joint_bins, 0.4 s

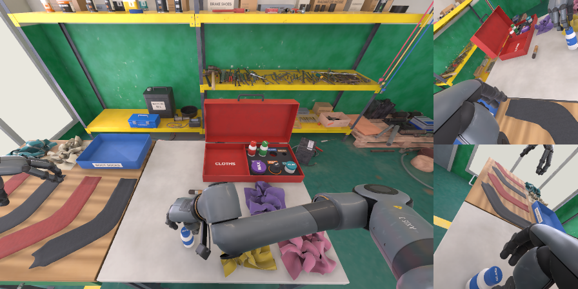R joints 51 41 -79 137 34 -64 39, 328 95 952, 1 0 -100, 36 93 0, 43, tips 17 17 124, 26 76 124, 6 76 125, -13 40 66. L joints -18 62 42 106 98 -93 -47, 393 530 1056, 0 1 -100, -69 72 1, 96, tips 17 13 122, 29 -106 123, 6 -107 125, -18 -107 121. Torso joints 700. Base. Head 0 42. Camera 134 0 1461, 74 0 -67, 0 -100 0

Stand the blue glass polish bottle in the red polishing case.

121 124 120 118 116 135 126 113 128 128 128 128 128 128 128 128 128 128 128 128 128 128 128 128 128 128 128 255 128 128 128 128 128 128 128 128 128 128 128 128 128 128 128 128 128 128
